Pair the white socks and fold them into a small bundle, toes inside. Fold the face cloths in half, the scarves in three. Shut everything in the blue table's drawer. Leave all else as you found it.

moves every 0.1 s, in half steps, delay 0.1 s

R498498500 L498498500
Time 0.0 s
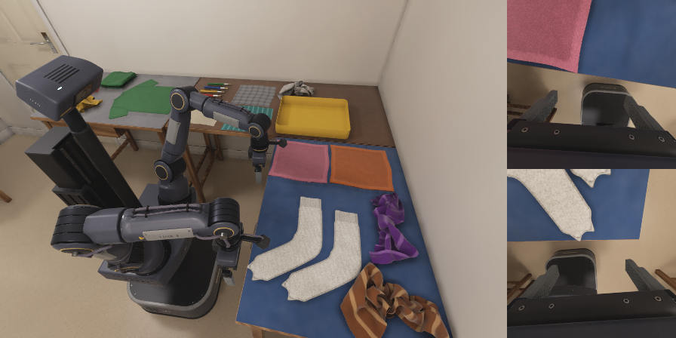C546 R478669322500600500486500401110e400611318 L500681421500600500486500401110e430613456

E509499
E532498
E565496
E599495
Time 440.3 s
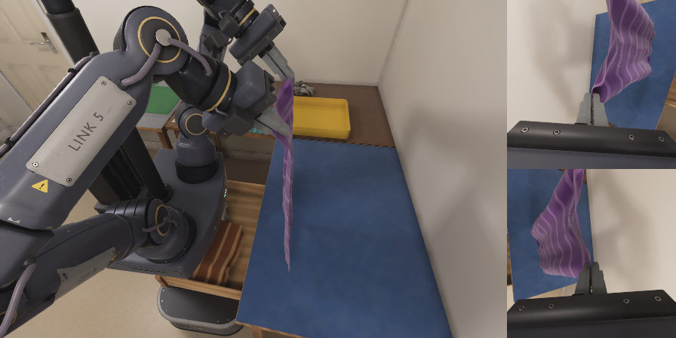C546 R508563333568570520573434484002e428554262 L515560376563575481427566516001e474545459

R454516505502498514500 L451510509502500514500
R452518507502500514500 L451510509502500514500
R452518507502500514500 L449512509504500514500
R454518507502500512500 L453514509504500512500
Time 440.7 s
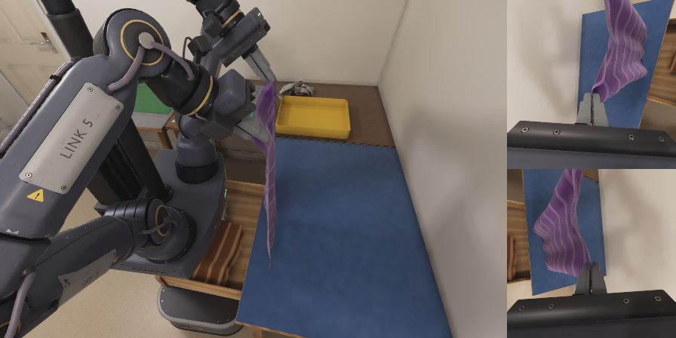C546 R499567334561576521579441483002e428556260 L505562378556581483421558517001e473545460

R454520507502500512500e505512489 L455516509502500512500
R455522511502500512500 L457518508502500512500
R455524511504500512500 L457520510504500512500
R457524510503500510500 L459524510503500510500
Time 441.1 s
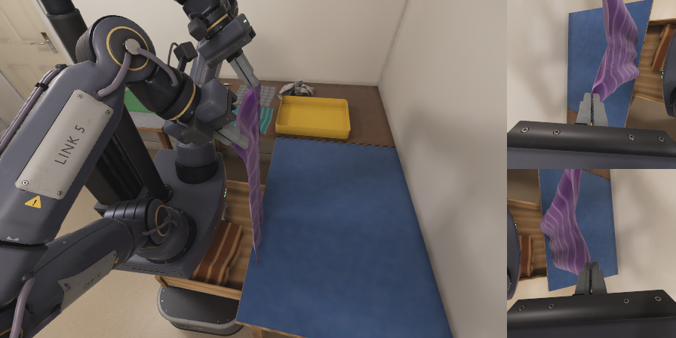C546 R490572336555581523584448482002e428558258 L496565379549586484416551518001e474545460

R459526510501500510500 L463526509501500510500
R461530510502500512500 L465530509502500512500
R465532509502500512500 L467532509504500512500
R471538506502500512500e506512489 L473538508504500512500
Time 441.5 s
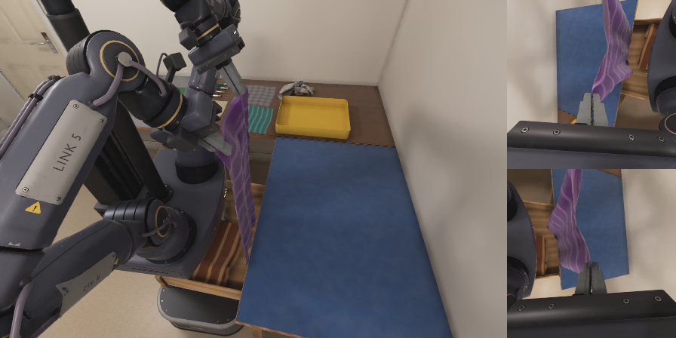C546 R482578337548584524587455481002e428560256 L488571381542589486412544519001e475547461

R477540505501500510500 L479540505501500510500
R482544505501500508500 L484544504501500508500
R484544504503500506500 L486544504501500506500
R486544502503498506500 L488542504501500504500
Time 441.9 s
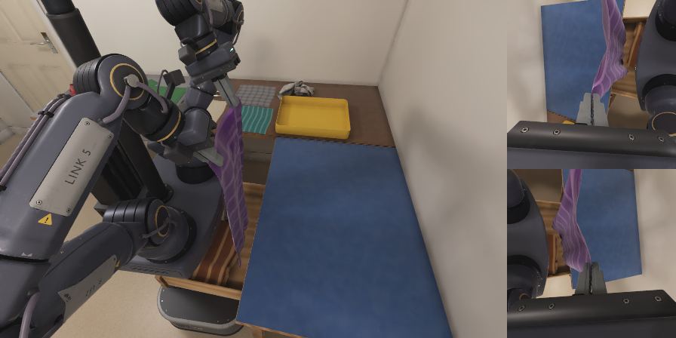C546 R477587338543587525590461481002e428563254 L484580382537592487410539520001e478549463

R488544502 L490544503501500504500
R492542503501500504500e503512492 L492540501501500504500
R494536503 L494536501501500504500
R496530501501500504500 L494530503501500504500
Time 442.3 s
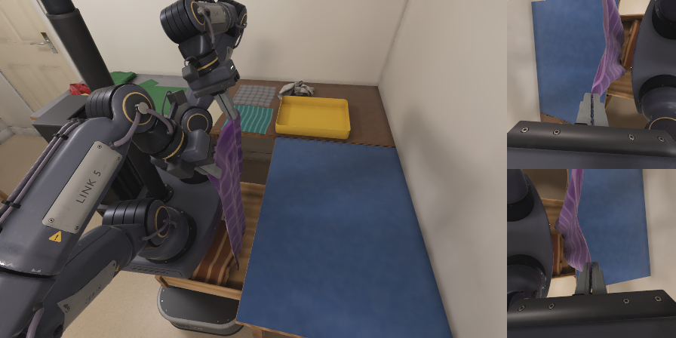C546 R476596339540588526591464481002e428566252 L483589382534593487409536520001e480551464

R496524501 L496524503
R496518501 L496518501500502502500
R498512502 L498512500
hold
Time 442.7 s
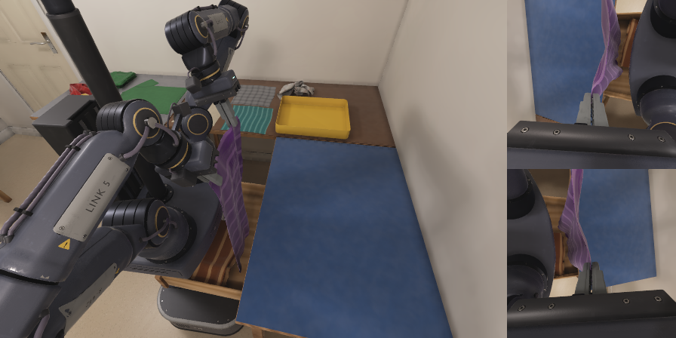C546 R475601339539588526592465481002e427567251 L482594382532594488408534520001e481552464

hold
hold
L498500500
hold
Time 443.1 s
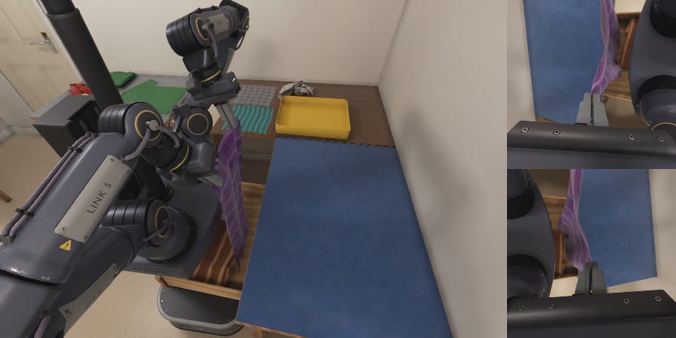C546 R475601339539588526592465481002e427567251 L482594382532594488408534521001e481552464

R498500500
hold
hold
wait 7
Re484494504
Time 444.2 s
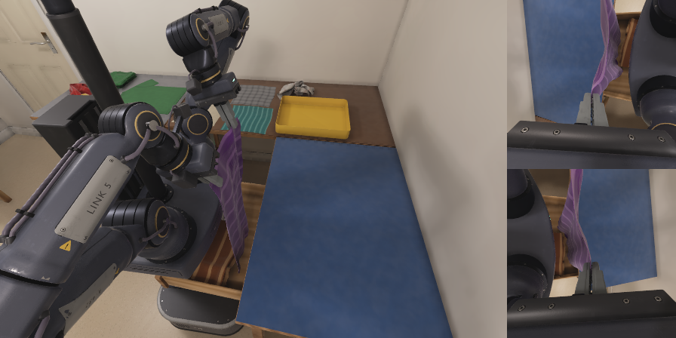C546 R475601339539588526592465481002e427567251 L482594382532594488408534521001e481552464

Re459484512
Re444480520
Re443480522
Re447482524
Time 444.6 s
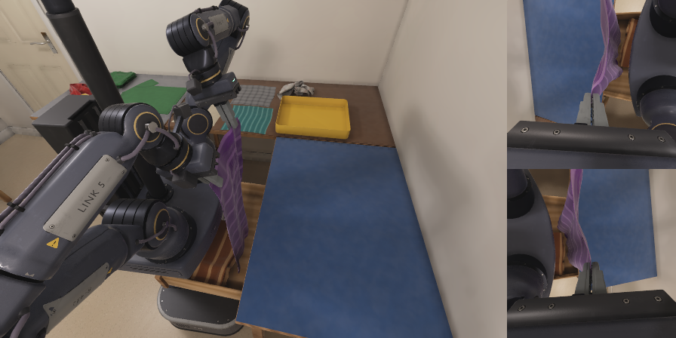C546 R475601339539588526592465481002e418564255 L482595382532594488408534521001e481552464

Re447480526
Re451482527
Re456484529
Re456486531
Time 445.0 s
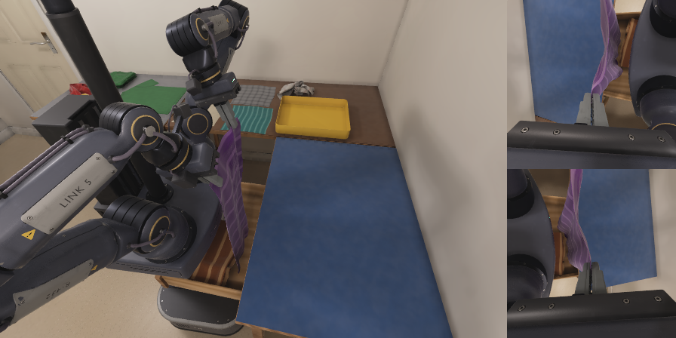C546 R475601339539588526592465481002e407560260 L482594382532594488408534521001e481552464

Re456486533
Re460486532
Re462486534
R502500500e473488526 L502500502
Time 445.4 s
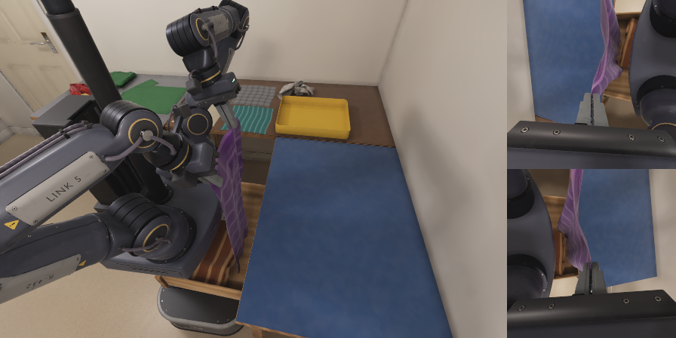C546 R475601339539588526592465481002e399557267 L482594382532594488408534521001e481552464

R506500499 L506500499
R512498498 L514500498
R518500495 L520500495500500498500
R525500494500500498500 L523500495
